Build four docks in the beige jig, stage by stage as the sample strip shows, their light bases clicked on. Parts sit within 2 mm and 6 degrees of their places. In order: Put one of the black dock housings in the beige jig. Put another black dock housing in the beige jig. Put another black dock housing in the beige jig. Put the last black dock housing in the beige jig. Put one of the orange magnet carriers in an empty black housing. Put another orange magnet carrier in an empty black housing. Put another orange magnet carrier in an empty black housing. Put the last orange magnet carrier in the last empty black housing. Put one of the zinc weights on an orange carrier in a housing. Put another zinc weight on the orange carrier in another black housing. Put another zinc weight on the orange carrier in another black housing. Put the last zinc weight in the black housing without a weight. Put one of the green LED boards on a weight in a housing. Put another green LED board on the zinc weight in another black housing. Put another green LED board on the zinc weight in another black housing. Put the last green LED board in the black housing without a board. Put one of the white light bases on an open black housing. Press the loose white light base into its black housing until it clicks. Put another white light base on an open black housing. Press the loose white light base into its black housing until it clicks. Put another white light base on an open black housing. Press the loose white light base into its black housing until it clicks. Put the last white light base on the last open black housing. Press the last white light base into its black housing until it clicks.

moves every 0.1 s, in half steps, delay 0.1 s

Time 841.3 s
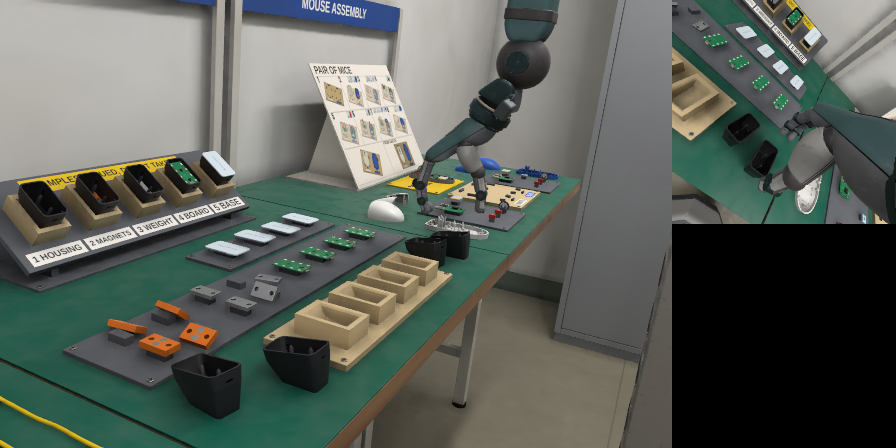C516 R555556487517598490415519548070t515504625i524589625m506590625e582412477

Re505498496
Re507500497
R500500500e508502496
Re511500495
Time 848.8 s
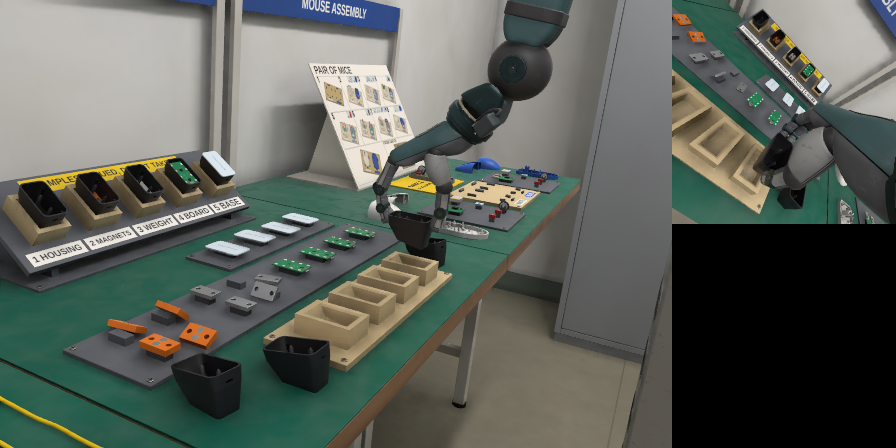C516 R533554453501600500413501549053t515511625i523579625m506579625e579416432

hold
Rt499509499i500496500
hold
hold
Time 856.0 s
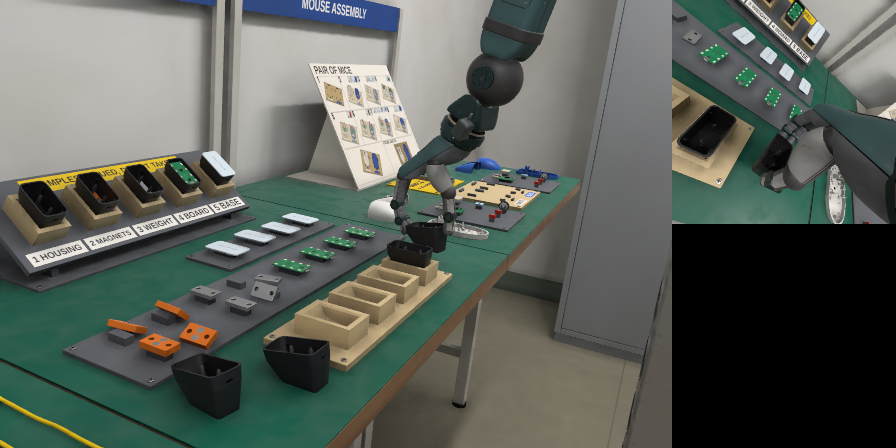C516 R542560474515598489424518562053t515509624i523577625m506577625e582422445

R470448425508484513500
R468468419509482516500
R470486425509482516500
R477498444506488513500
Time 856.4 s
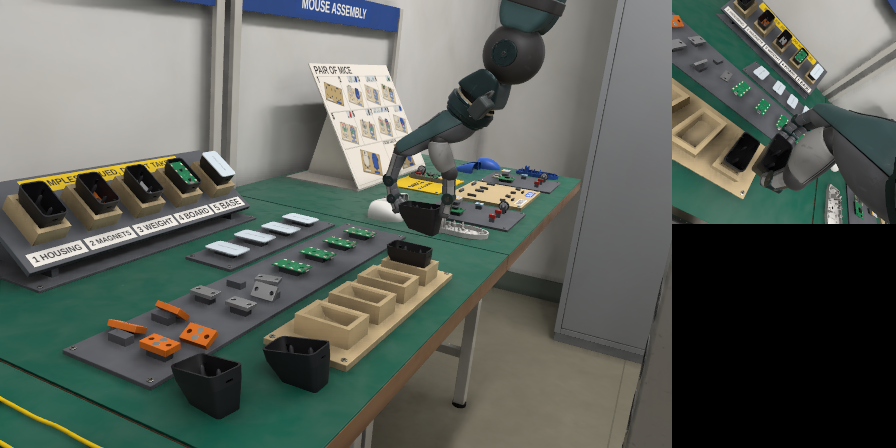C516 R536551460505600498416506553053t515509624i523577625m506577625e584413435

R484502463503492509500
R492502480
hold
R499500497
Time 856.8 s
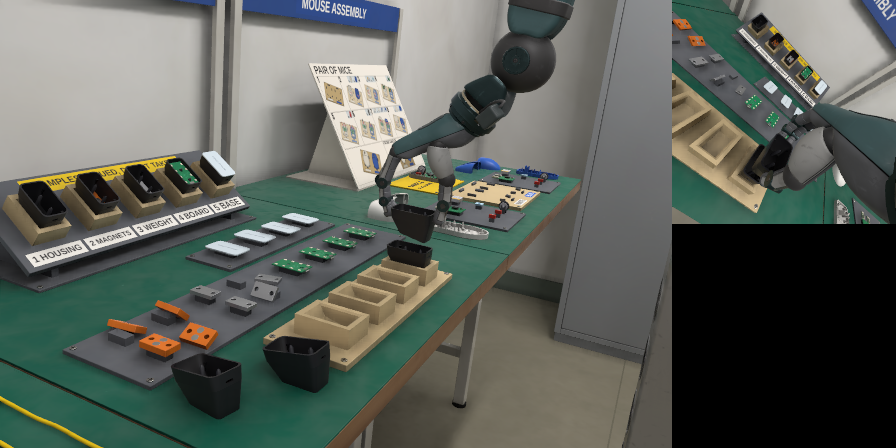C516 R534551454500600500413500549053t515509624i523577625m506577625e581414431

hold
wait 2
B505500500
B517500500
B532500500
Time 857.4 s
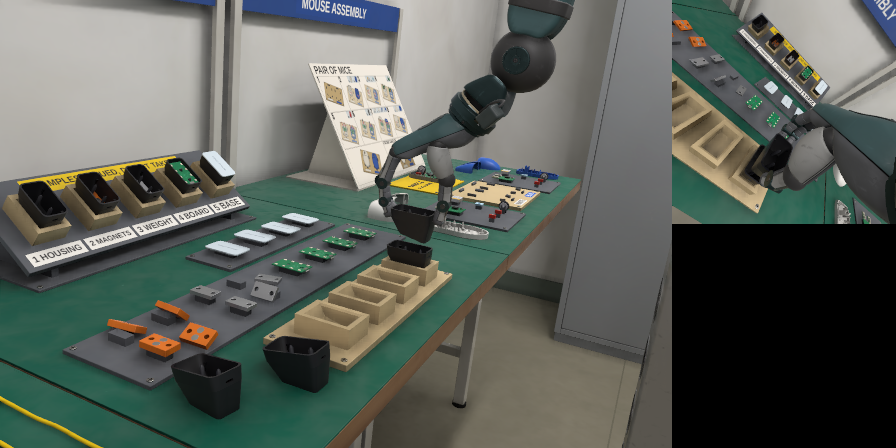C516 R533551453500600500413500549053t515509624i523577625m506577625e581414430

B541500499
B539500499
B528500499
Rt499509499i500497499m500496499
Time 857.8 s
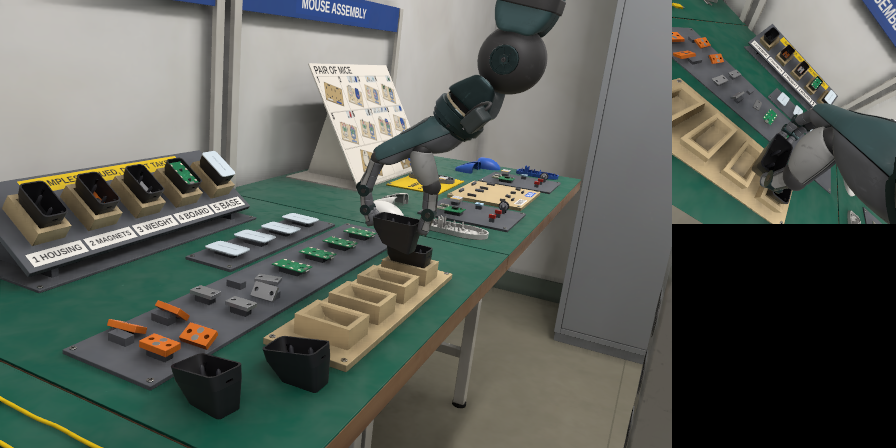C516 R526551439500600500413500549053t515509624i523577625m506577625e574414417

hold
hold
hold
hold
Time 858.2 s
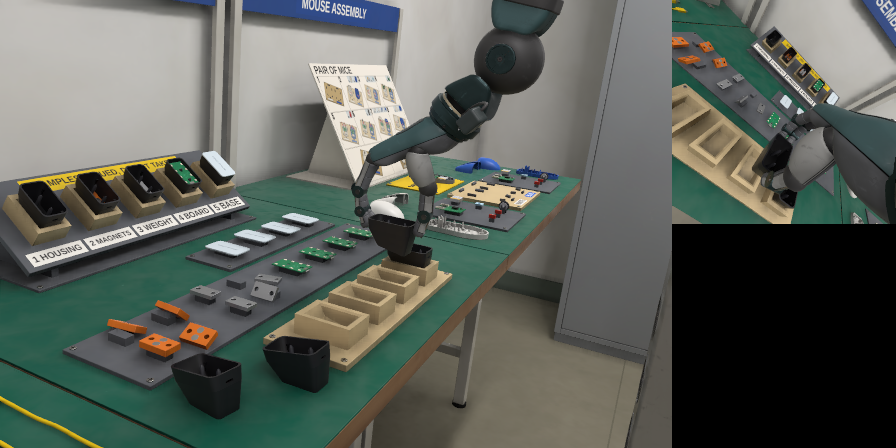C516 R525551438500600500413500549052t514509624i524577625m506577625e572414415

hold
hold
R500510500
R499522497
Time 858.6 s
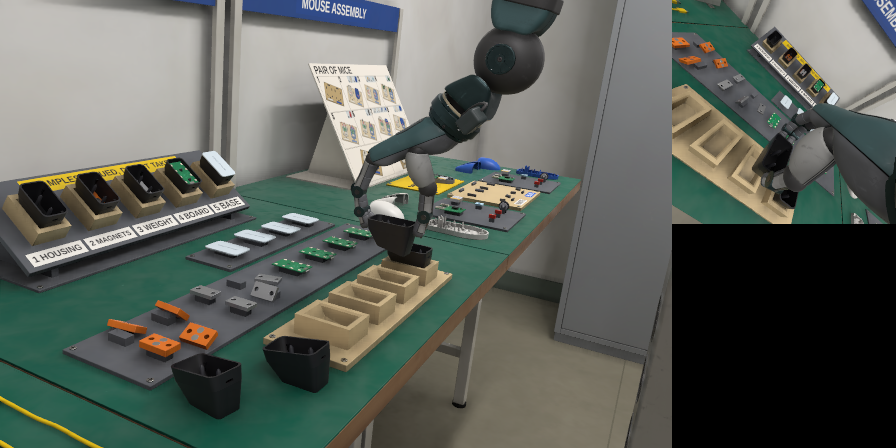C516 R525551437500600500413500549052t514509624i524577625m506577625e572414415

R500538500
R500546500
R500544500
R500536500
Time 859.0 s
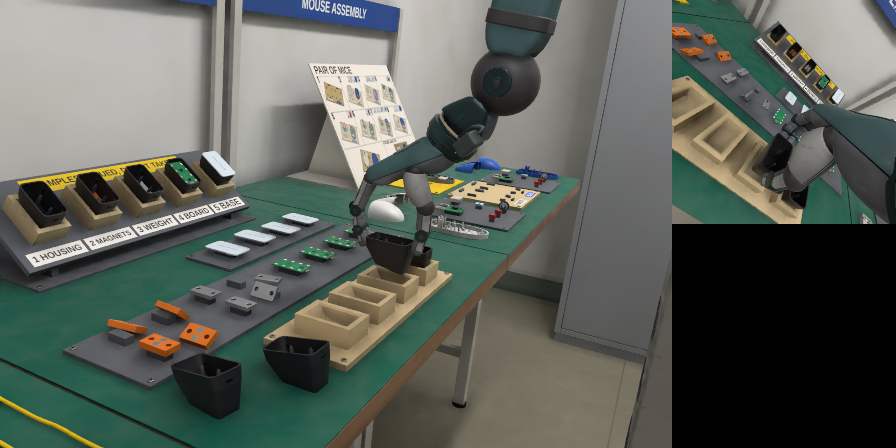C516 R525558437500600500413500549052t514509624i524577625m506577625e568420417

R500524500
R500514500
hold
R500502500
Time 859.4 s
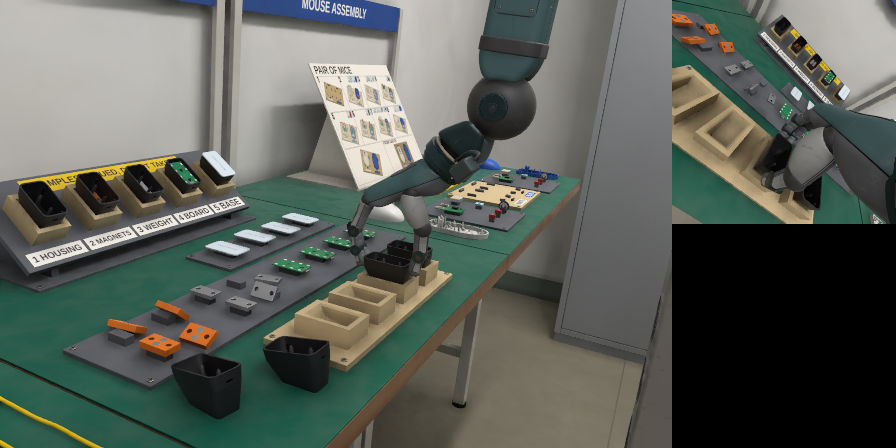C516 R525564437500600500413500549052t514509624i524577625m506577625e564425419

hold
hold
Rt501506500i500498500m500496499
Rt500502500i500499500m500499500
Rt500499500i500501500m500501500
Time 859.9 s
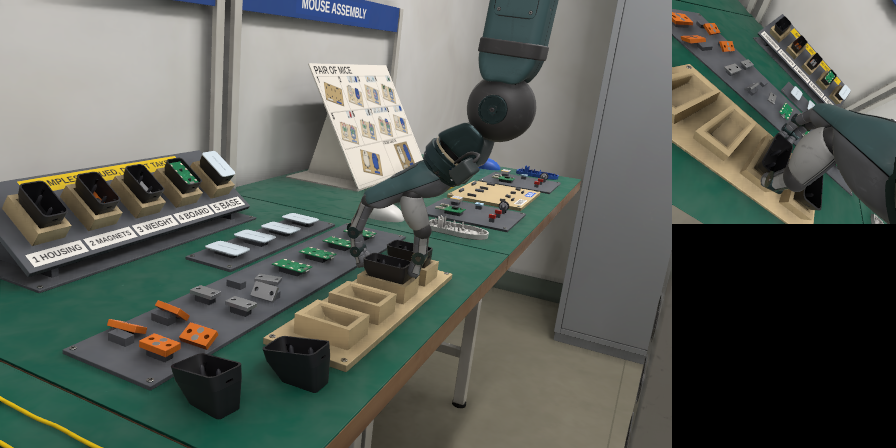C516 R525564437500600500413500549053t515509624i524577625m506577625e564425419

Rt500497500i500503500m500503500
Rt500495500i500505500m500505500
Rt500492500i500510500m500511500
Rt500497500m500509500
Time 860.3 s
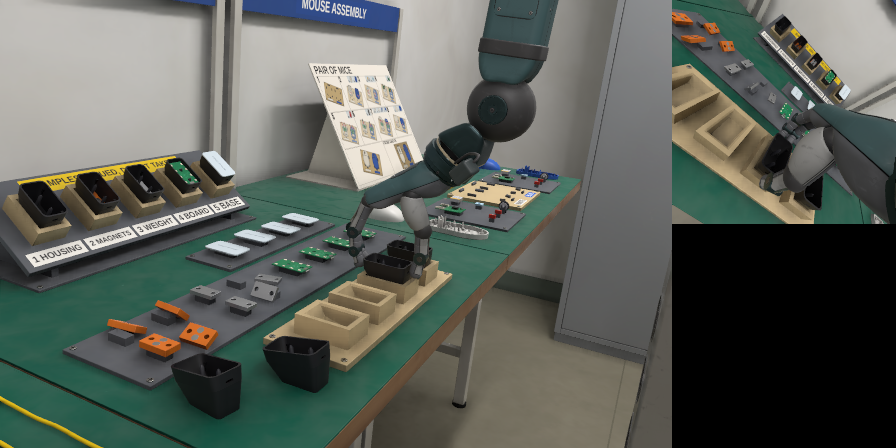C516 R525564437500600500413500549061t515505624i524581625m506581625e564425419

hold
R500498500i500503500m500503500
R500490500
R501480498498500499500
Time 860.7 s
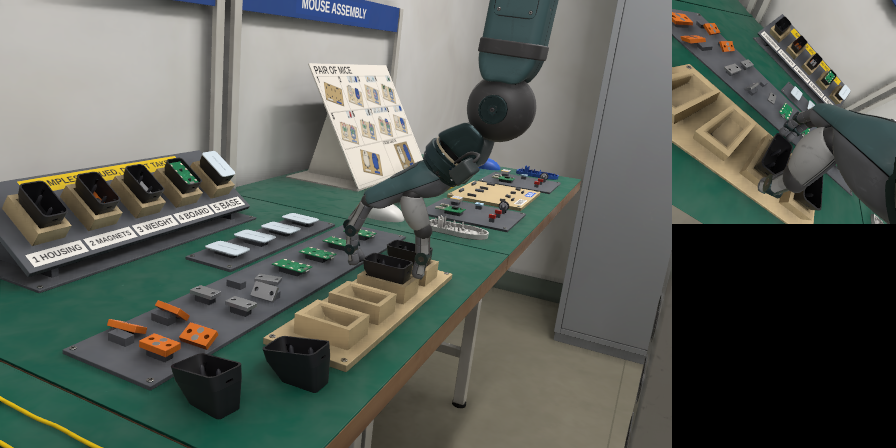C516 R525564437500600500413500549071t515503624i524589625m506589625e564425419

R499462494494502494500
R496450488491502489500
R492456473488500485500
R492474461487498484500
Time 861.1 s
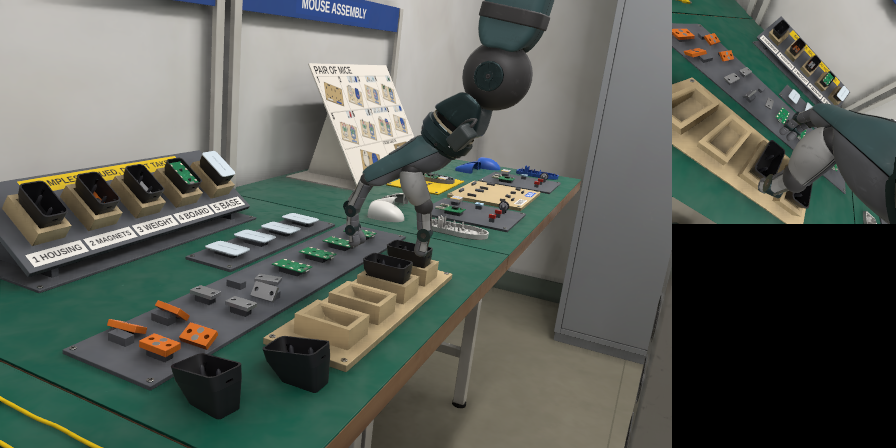C516 R524556435505600495413507550071t515503624i524589625m506590625e569418416

R492494468488498485500
R493508481492500487500
R497510491
hold
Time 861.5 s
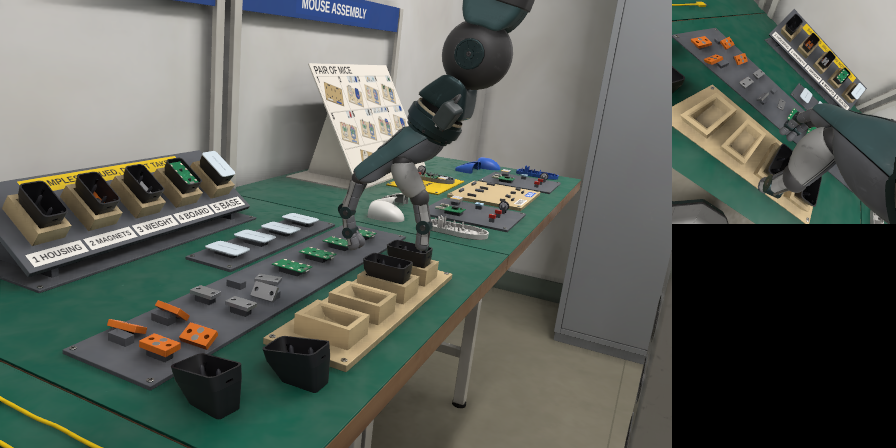C516 R523555429515598488414520548071t515503624i524590625m506590625e569415412

R499500497498500499500
hold
R500500500500500500500
hold
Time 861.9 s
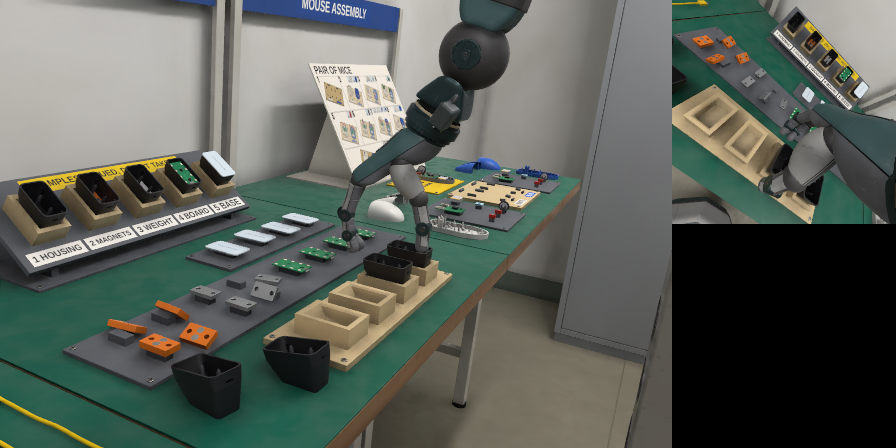C516 R523555429516598487415520548071t515503624i524590625m506590625e569415412

R500500500 B501500500
B507500500
B520500500
B535500499
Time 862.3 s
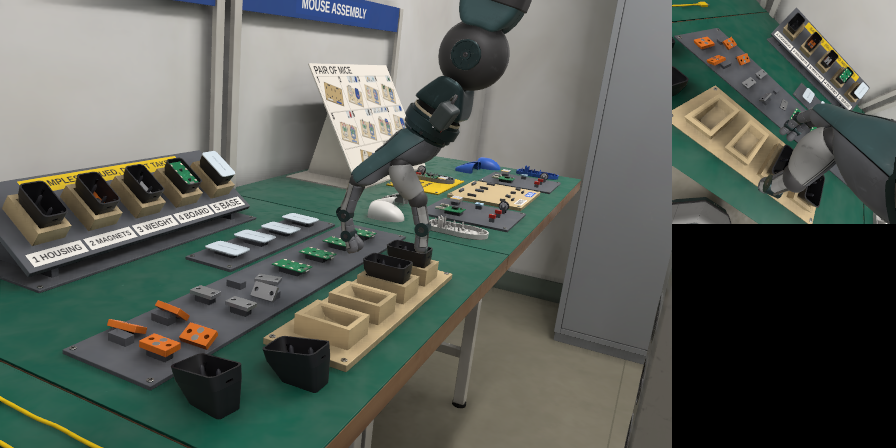C516 R522555427516598487415520548071t515503624i524590625m506590625e568415411

B547500499
B555500500
B560500500
B561500500
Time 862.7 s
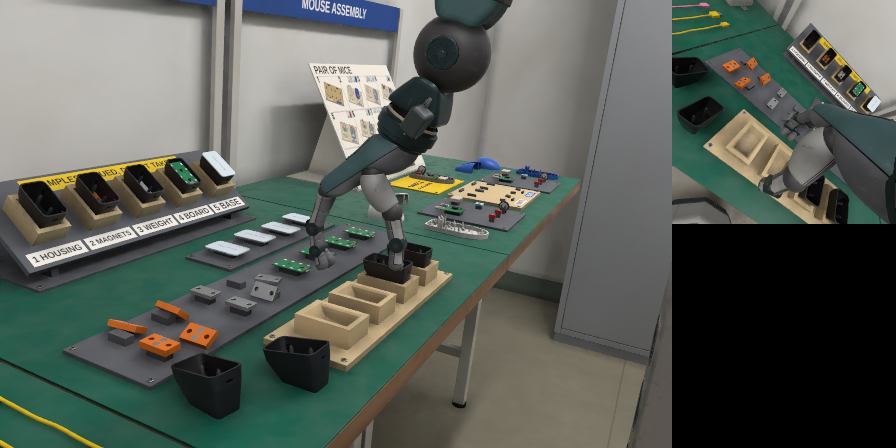C516 R512555409516598487415520548071t515503624i524590625m506590625e559415395

B558500500
B551500500
B541500500
B528500500
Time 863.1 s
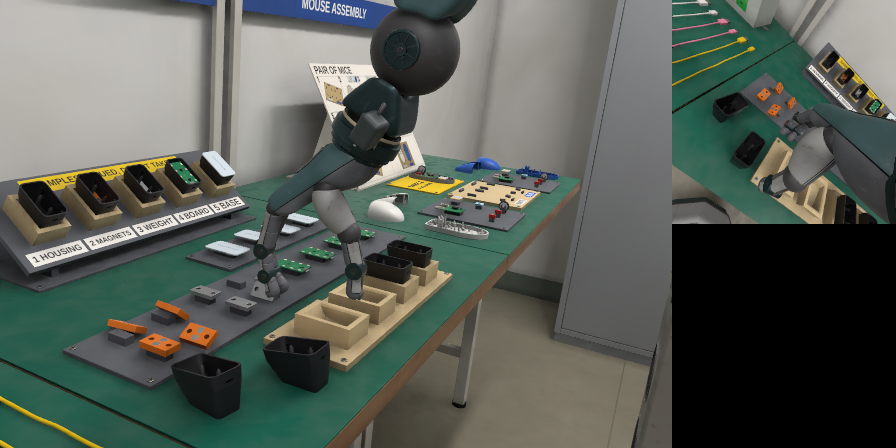C516 R500555388516598487415520548071t515503624i524590625m506590625e547415373

B514500500
hold
hold
hold
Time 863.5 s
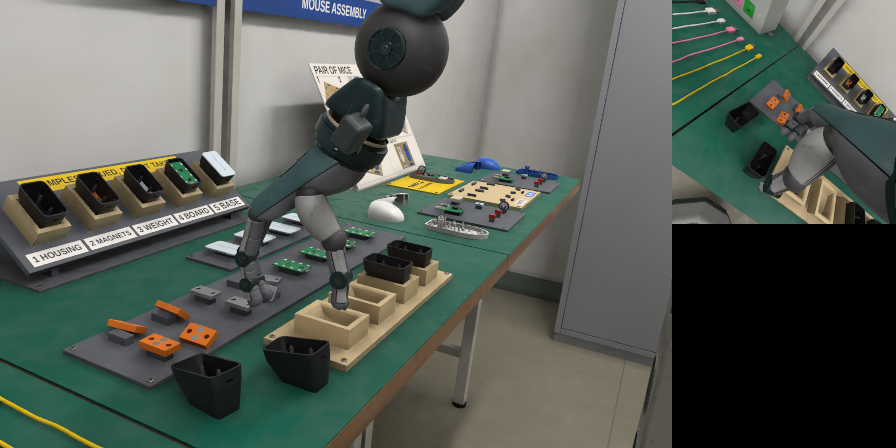C516 R498555384516598487415520548071t515503624i524590625m506590625e544415366

hold
hold
hold
hold
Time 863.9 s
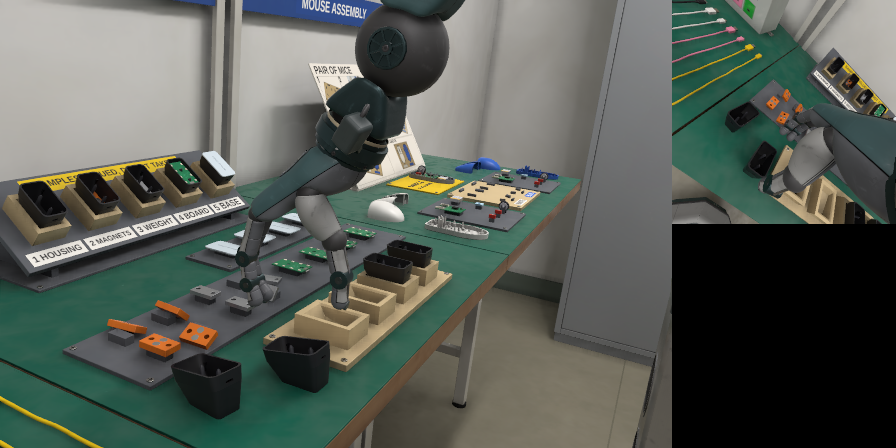C516 R498555383516598487415520548071t515503624i524590625m506590625e544415366

R500502500
R500510500
R501522498
R499536497
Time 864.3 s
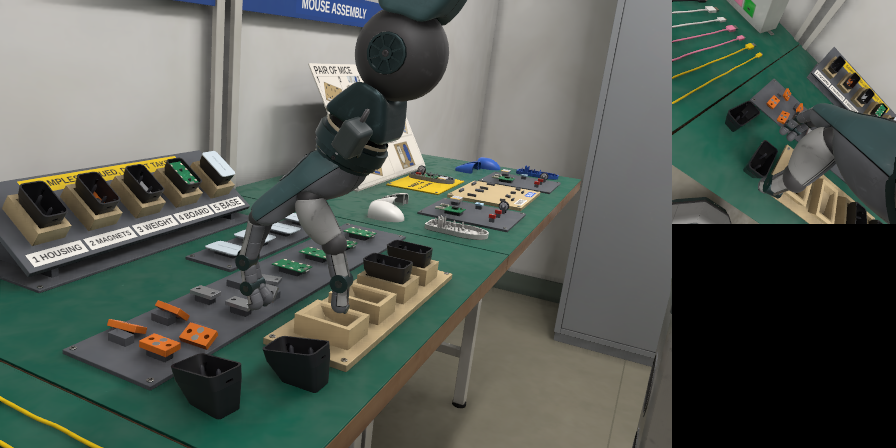C516 R498557383516598487415520548071t515503624i524590625m506590625e543416367

R499544497
R500542500
R500534500
R500524500
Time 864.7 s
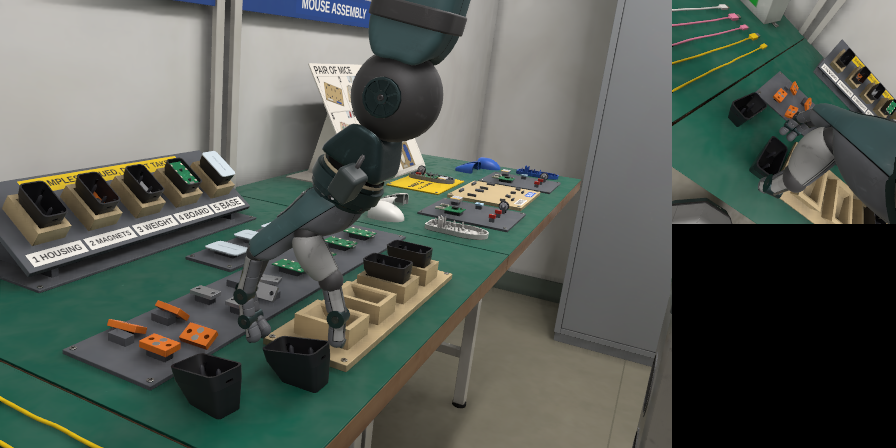C516 R498565383516598487415520548071t515503624i524590625m506590625e538423369

R500516500
hold
hold
hold
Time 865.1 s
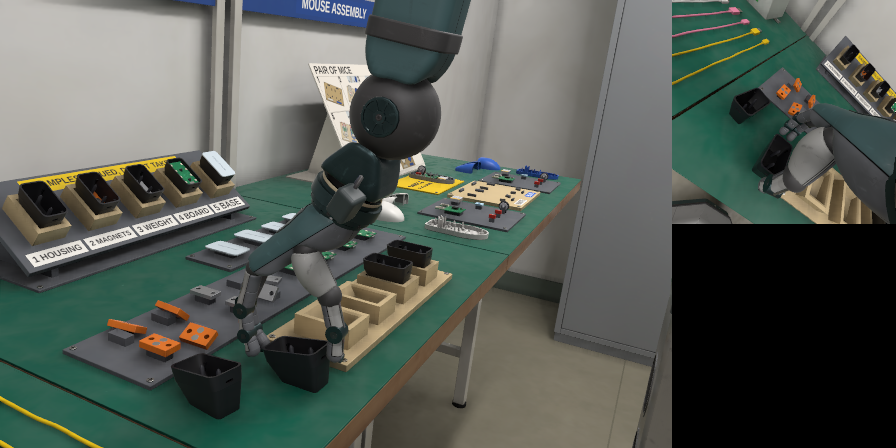C516 R498568383516598487415520548071t515503624i524590625m506590625e536426370

Rt500507500i500494500m500495500
hold
Ri500494500m500495500
Rt500505500i500494500m500495500
Rt500505500i500495500m500495500
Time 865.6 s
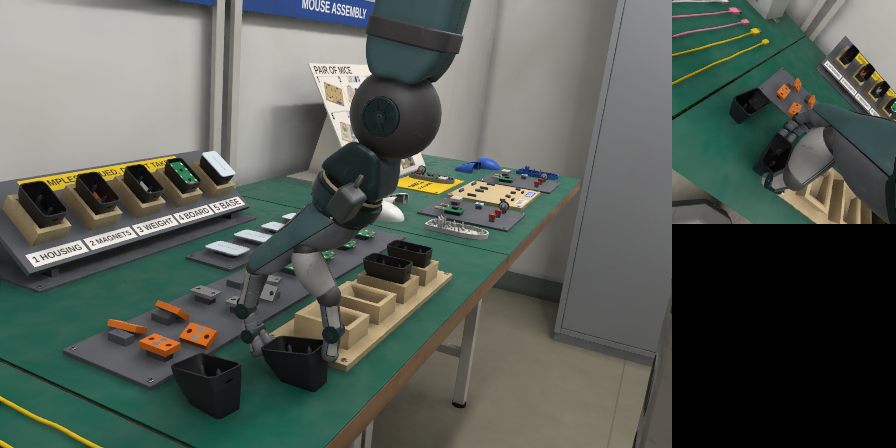C516 R498568383516598487415520548059t515509624i524583625m506585625e536426370

Ri500495500m500495500
Rt500499500i500500501m500495500
Rt501501500i500499500m500499500
Rt501506500i500498500m500499500
Rt501511499i499496499m500498499
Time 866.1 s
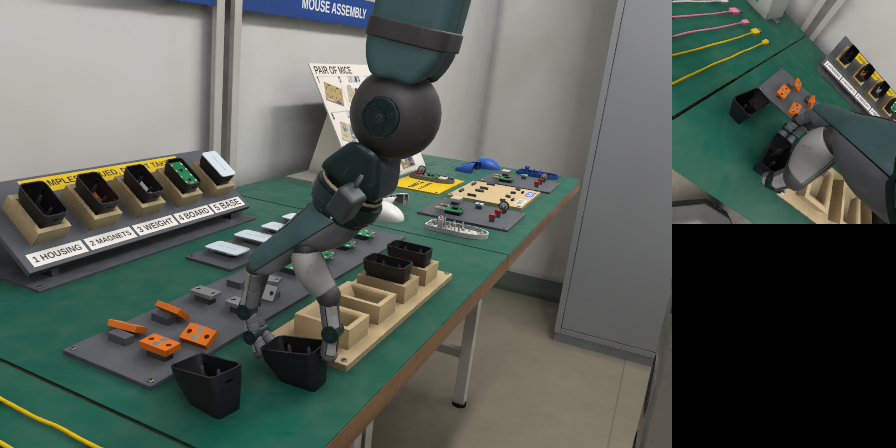C516 R498568383516598487415520548055t515510624i524581626m506580626e536426370

R501498498
R501494498i499495499m500496499
R500488500t500508500
R500484500
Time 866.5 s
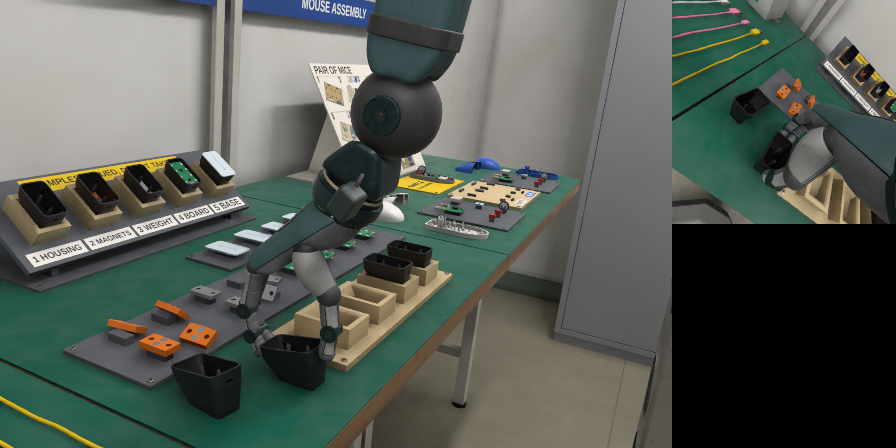C516 R498568383516598487415520548053t515513624i524581625m506581625e536425370

R501474506502500504500i500495500
R503460509506500509500
R506454521510498514500
R508460532513500516500
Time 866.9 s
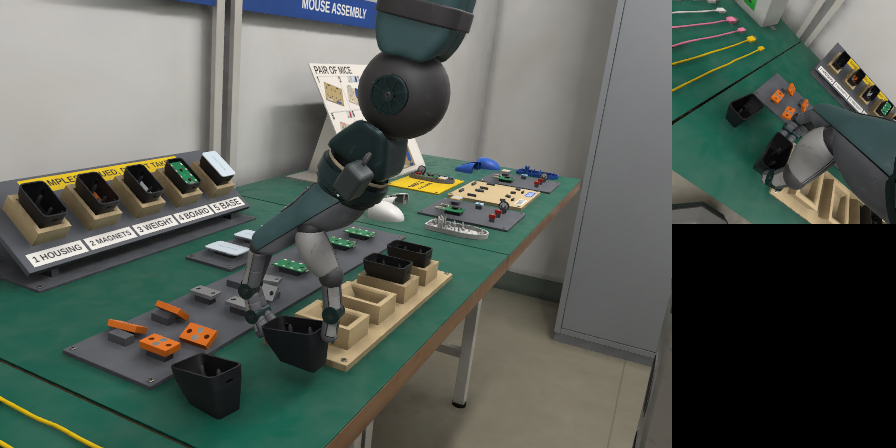C516 R498562384513599489414516548053t515512624i524580625m506580625e540421369

R508474534513502516500
R507488529511500512500
R505496518509500508500
hold
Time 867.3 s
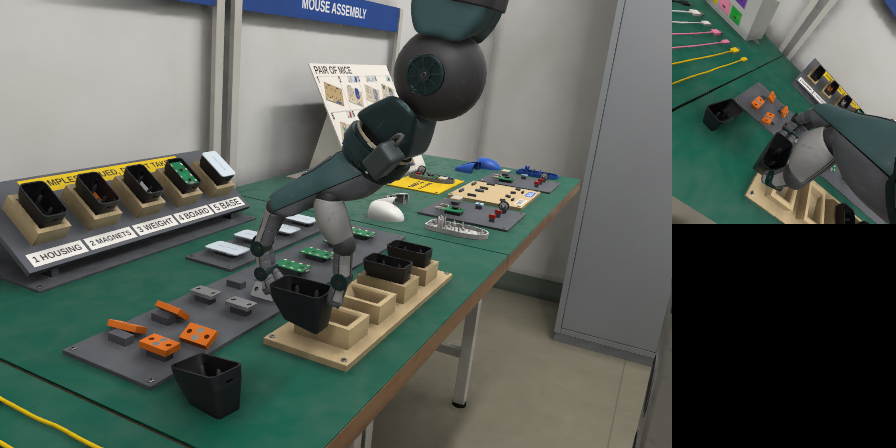C516 R499556391502600498413502549053t515512624i524580625m506580625e544417370

hold
hold
B496500500
B484500500
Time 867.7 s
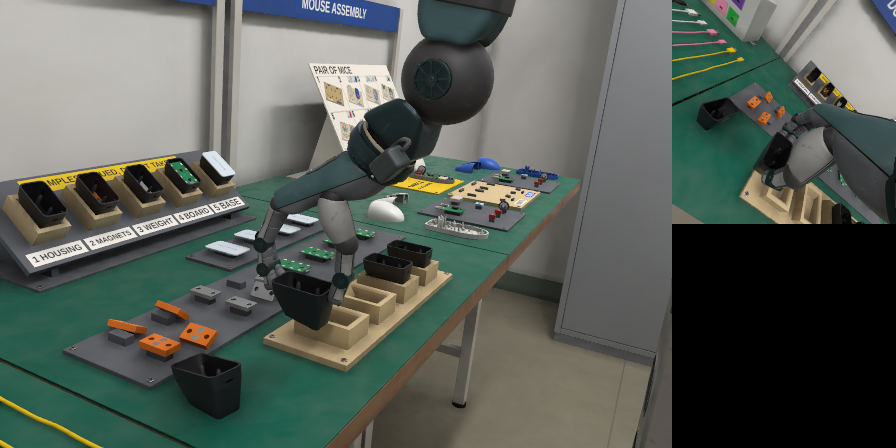C516 R499556392500600500413500549053t515512624i524580625m506580625e544417371

B469500500
B455500500
Rt499509499 B448500499
B448500499
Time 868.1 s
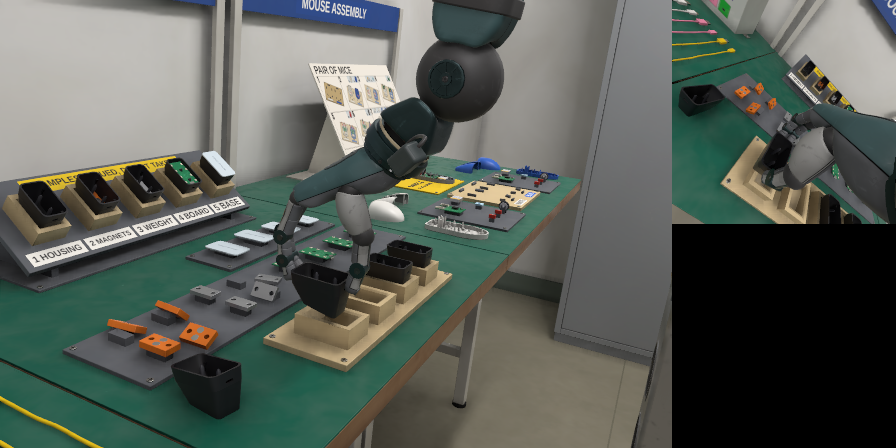C516 R505556402500600500413500549053t515512624i524580625m506580625e550417381

B454500500
B465500500
B481500500
hold
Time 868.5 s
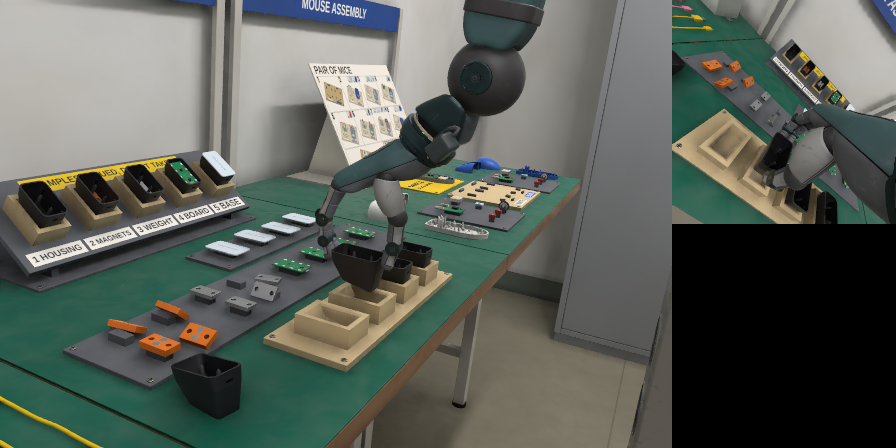C516 R515556420500600500413500549053t514512624i524580625m506580625e559417398

hold
hold
hold
hold
